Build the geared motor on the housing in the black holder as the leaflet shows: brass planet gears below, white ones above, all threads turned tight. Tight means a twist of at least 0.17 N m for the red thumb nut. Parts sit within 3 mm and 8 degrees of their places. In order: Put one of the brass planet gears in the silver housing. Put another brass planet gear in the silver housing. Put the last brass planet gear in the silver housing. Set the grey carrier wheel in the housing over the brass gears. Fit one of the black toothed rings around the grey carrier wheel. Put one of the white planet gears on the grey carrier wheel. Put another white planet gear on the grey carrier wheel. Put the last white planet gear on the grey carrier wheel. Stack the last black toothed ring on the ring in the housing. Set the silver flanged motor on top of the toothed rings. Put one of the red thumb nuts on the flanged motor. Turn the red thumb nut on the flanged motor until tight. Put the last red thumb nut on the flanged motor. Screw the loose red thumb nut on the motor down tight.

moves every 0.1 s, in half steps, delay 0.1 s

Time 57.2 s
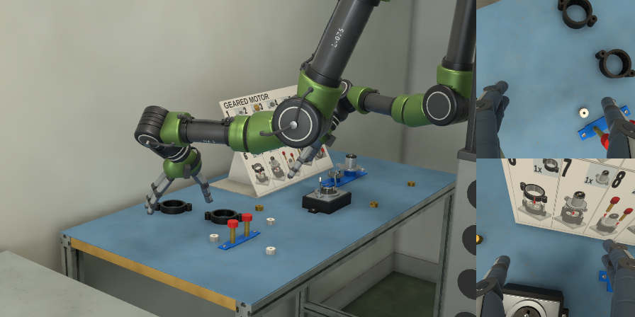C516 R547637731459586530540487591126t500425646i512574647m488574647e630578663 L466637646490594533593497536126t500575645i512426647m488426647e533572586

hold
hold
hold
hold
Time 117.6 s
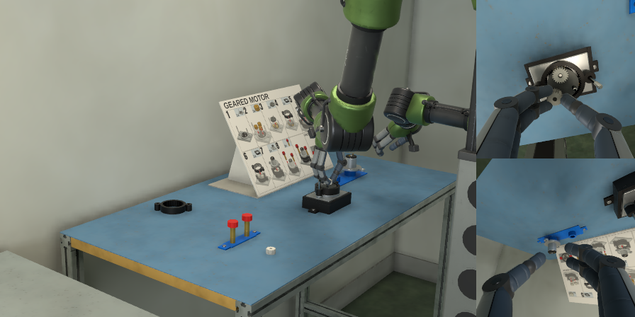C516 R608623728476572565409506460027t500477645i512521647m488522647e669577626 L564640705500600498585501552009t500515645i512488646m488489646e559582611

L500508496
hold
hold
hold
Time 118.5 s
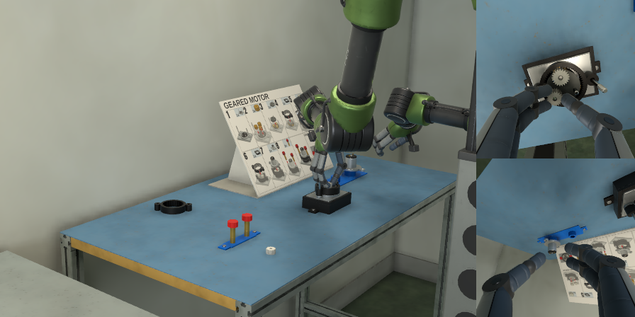C516 R608623728476572565409506460027t500477645i512521647m488522647e669577626 L564642705500600498585501552012t500517646i512486647m488488647e559582611

Lt500503500i500497500m500497500
L499496497i500497500
L499488497t500501500m500498500
L499466497m500497500
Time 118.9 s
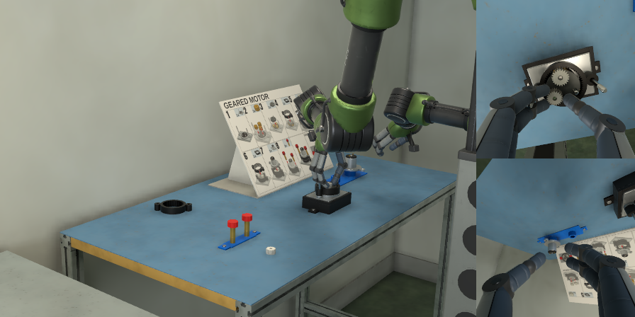C516 R608623728476572565409506460027t500477645i512521647m488522647e669577626 L564641705500600498585501552019t500520646i512483647m488485647e559582611

R497500493501498498500 L497438493t500503500i500497500m500495500
R481504474499494494500 L485416479502496504500t500511500i500488500m500487500
R459510449497490489500 L466406460502492508500t500519500i500480500m500480500
R439514424496484481500 L444414435503488511500t500524500i500475500m500475500
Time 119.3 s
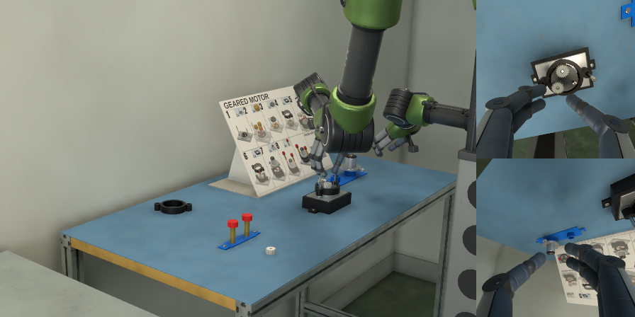C516 R606624726476573564410507458027t500477645i512521647m488522647e670577628 L563631703499600499585501553033t500526646i512476647m488476647e559583610

R428516411494478475500 L430428419503484514500t500519500i500480500m500480500
R427516410492470471500 L421442408504482517500
R427516412493466470500 L417448406503480518500
R431516417493464470500 L415450405504478519500
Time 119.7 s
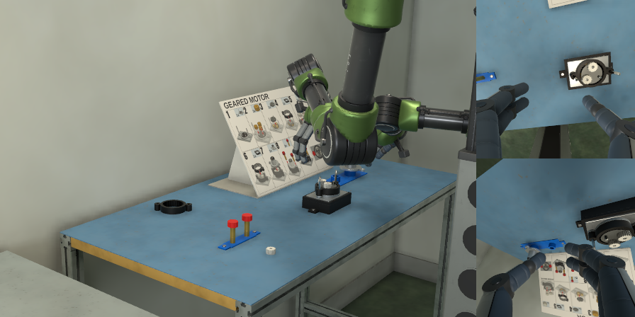C516 R594627711478578559418518445027t500477645i512521647m488522647e675580646 L550618690490600501579507561077t500548646i512453647m488454647e558586599

R433516418493464470500 L415450405504478519500
R436516420492464471500 L417450406506476520500
R435516422490464470500 L417452406508476521500
R435516422489462472500 L418452404508476521500
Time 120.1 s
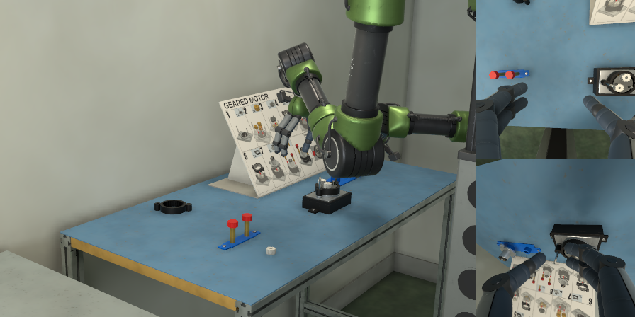C516 R582630698481584551436529429027t500477645i512521647m488522647e669584659 L535609674479598503569512572079t500549646i512452647m488453647e559589587

R435516422488462474500 L416452403510476522500
R435516419487462475500 L416454403511476521500
R433516418487462475500 L415456405512476522500
R431516414486462477500 L415464405512476522500
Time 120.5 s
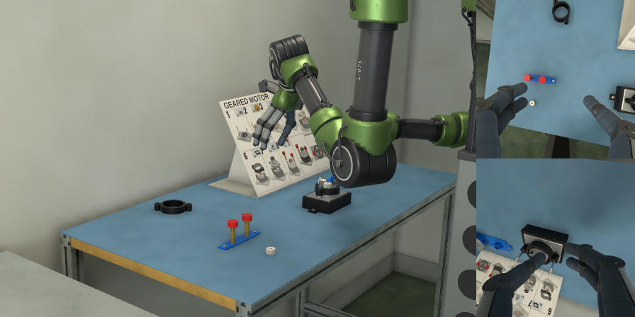C516 R571633684485590541459532415027t500477645i512521647m488522647e658587663 L520601658467594506556515582079t500549646i512452647m488453647e562590576

R427518412483462478500 L415470402514476523500
R423518408482462479500 L413480401514476523500
R421520404481462481500 L413486401514476523500
R418520402480462483500 L413494401515476521500
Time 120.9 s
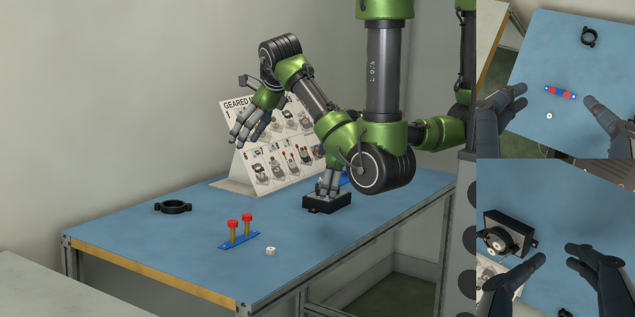C516 R559636670489594531481529406027t500477645i512521647m488522647e645590661 L506596643456589508543513589079t500549646i512452647m488453647e569590566

R416520401479464485500 L411498400517478522500
R414520399479468485500 L411500400517480522500
R415520398480470487500 L411500400516480519500
R415520398480472490500 L413502401516480519500
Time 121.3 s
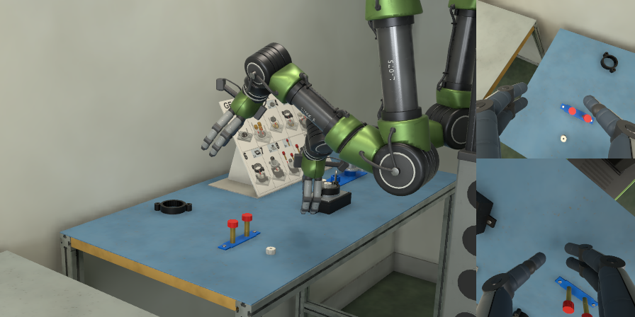C516 R542640651495599516507517402027t500477645i512521647m488522647e629590656 L488595624443581510528508596079t500549646i512452647m488453647e580588562

R417522399479474492500 L411502400517482518500
R420520405481478493500 L413502401516484517500
R429518413484482495500 L413500401514486516500
R443512432490486496500 L418500409512486515500
